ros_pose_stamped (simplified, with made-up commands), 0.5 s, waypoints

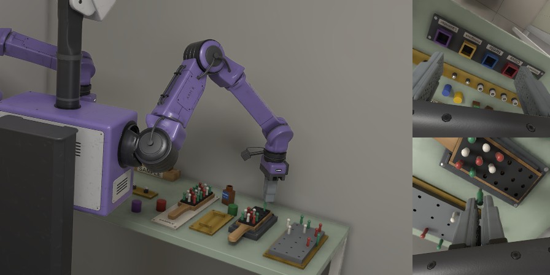R 414 -496 116, 0 0 -100, 86 52 0, 9. L 338 121 232, 0 0 -100, -13 99 0, 94. Base. Camera -1308 -760 847, 92 26 -31, 30 -95 10
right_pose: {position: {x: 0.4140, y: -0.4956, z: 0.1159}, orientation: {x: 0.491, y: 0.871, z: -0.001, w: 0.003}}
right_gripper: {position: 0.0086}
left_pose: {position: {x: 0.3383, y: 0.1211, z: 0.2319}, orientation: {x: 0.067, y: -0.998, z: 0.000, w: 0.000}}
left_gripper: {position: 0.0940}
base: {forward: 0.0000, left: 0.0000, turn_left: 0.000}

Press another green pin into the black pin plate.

right_pose: {position: {x: 0.4175, y: -0.4820, z: 0.0990}, orientation: {x: 0.491, y: 0.871, z: -0.003, w: 0.001}}
right_gripper: {position: 0.0000}
left_pose: {position: {x: 0.3382, y: 0.1206, z: 0.2319}, orientation: {x: 0.067, y: -0.998, z: 0.001, w: 0.000}}
base: {forward: -0.0001, left: 0.0000, turn_left: 0.000}
